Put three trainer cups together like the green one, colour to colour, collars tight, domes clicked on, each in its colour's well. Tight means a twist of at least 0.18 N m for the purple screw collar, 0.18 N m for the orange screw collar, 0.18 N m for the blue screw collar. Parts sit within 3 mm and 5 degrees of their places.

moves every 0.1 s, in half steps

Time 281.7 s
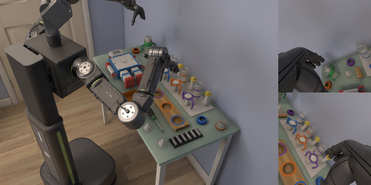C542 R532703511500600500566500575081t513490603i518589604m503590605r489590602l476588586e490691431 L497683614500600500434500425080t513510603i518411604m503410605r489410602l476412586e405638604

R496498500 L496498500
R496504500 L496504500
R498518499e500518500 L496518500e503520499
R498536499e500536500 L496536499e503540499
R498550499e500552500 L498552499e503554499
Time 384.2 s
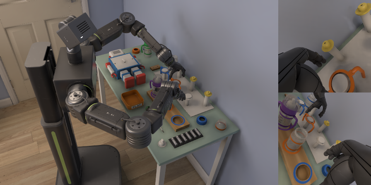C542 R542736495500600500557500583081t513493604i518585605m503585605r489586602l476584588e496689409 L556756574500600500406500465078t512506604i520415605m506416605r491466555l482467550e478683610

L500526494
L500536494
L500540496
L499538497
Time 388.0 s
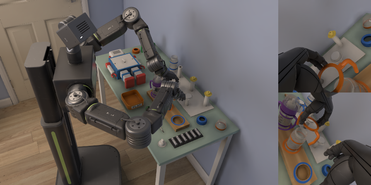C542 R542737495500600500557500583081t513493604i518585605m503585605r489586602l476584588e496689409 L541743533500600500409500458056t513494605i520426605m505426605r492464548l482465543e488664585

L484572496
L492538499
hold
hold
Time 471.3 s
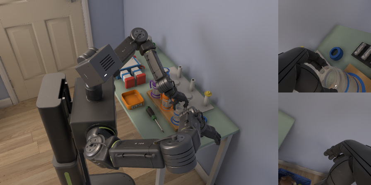C542 R572736436500600500600500510080t513493604i518586605m503586605r489586602l476585587e525662367 L553756506500600500404500473039t513487605i520435605m505436605r491465547l482465543e496682561

hold
hold
L496500499t501488498i500505499m499506498
L496502499t500496500i500502500m500502500
L498500499t500501500i500499500m500499500
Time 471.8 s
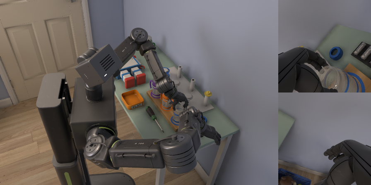C542 R572736436500600500600500510080t513493604i518586605m503586605r489586602l476585587e525662367 L553756506500600500404500473041t513488605i520434605m505435605r491465547l482465543e496682561

Lt500501500i500499500
L498496499t500502500i500498500m500498500
L498490499t500502500i500498500m500497500
L498460499t500505500i500495500m500494500r500500501l500500501e491478501
L497428503500498500500t500506500i500493500m500492500r500501504l500501503e480464503
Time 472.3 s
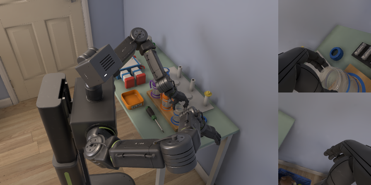C542 R572736436500600500600500510080t513493604i518586605m503586605r489586602l476585587e525662367 L553754506500600500404500473047t513491605i520431605m505431605r491465547l482465543e495681561

L495400517500496500500r500501503l500501502e457458515
L493390540500494500500t500501500i500498500m500498500r500501506l501501504e438466525
L490400569t500505500i500495500m500495500l500500503e415486542
L487418598500494500500t500511500i500489500m500489500e404512548
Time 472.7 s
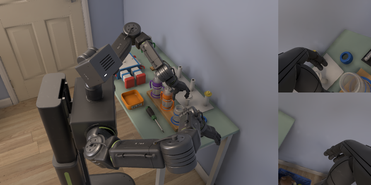C542 R572736436500600500600500510080t513493604i518586605m503586605r489586602l476585587e525662367 L552738512500600500404500471058t513496605i520425605m505425606r491466553l482466548e486676565

L485448621500494500500i500491500m500490500r500500502l500500501e396538551
L482472633500494500500i500495500e395556547
L482494639500494500500l501500501e398572541
L480508643500494500500e406582532
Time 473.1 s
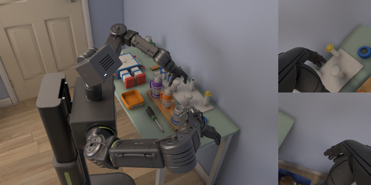C542 R572736436500600500600500510080t513493604i518586605m503586605r489586602l476585587e525662367 L550732532500600499405500468078t513506605i520416605m505415606r491466555l482466549e468684573

L480516643502494501500l500500501
L480522643502494501500l500501501
L480524643502492501500
L480524643503492499500
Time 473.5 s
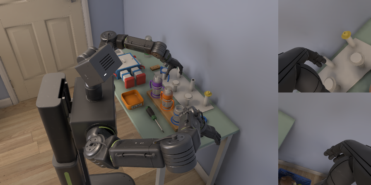C542 R572736436500600500600500510080t513493604i518586605m503586605r489586602l476585587e526662367 L547735556500600499406499465078t513506604i520416606m505415606r491466556l482467550e454696576

L480526643503492499500
L482526643503494499500
L481530641502494501500
L482536639502494501500
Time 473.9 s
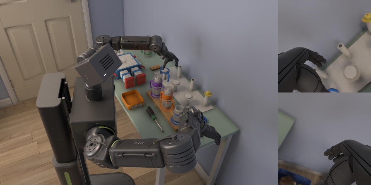C542 R572736436500600500600500510080t513493604i518586605m503586605r489586602l476585587e526662367 L544739580500600499408500461078t513506604i520416606m505415606r491466556l482467550e447701576

L481546635503492499500
L484558627
L488572601503494499500
L491576572503494499500
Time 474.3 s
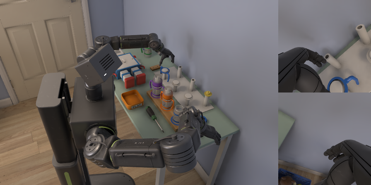C542 R572736436500600500600500510080t513493604i518586605m503586605r489586602l476585587e526662367 L542749600500600499409500458078t513506604i520416606m505415606r491466556l482467550e447702575

L493558538
L497530518
L499510504
hold
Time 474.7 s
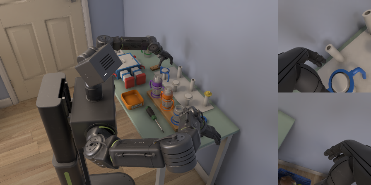C542 R572736436500600500600500510080t513493604i518586605m503586605r489586602l476585587e526662367 L541756606500600500410500456078t513506604i520416606m505415606r491466556l482467550e448701576

hold
hold
L502510494
L504524491
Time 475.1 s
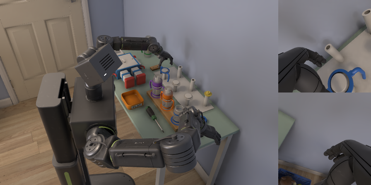C542 R572736436500600500600500510080t513493604i518586605m503586605r489586602l476585587e526662367 L541757606500600500410500456078t513506604i520416606m505415606r491466556l482467550e448701576

L503534493
L502540494
L499536497
L499530497500500500500t500498500i500502500m500502500
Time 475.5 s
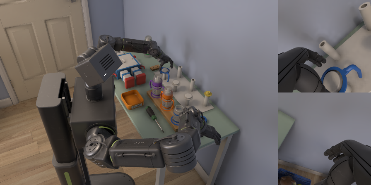C542 R572736436500600500600500510080t513493604i518586605m503586605r489586602l476585587e526662367 L542764605500600500410500456078t513506605i520416606m505415606r491466556l482467550e450701576

L497522497t500492500i500508500m500508500
L499514497t500489500i500511500m500511500
Lt500489500i500510500m500511500
Lt500499500i500499500m500501500
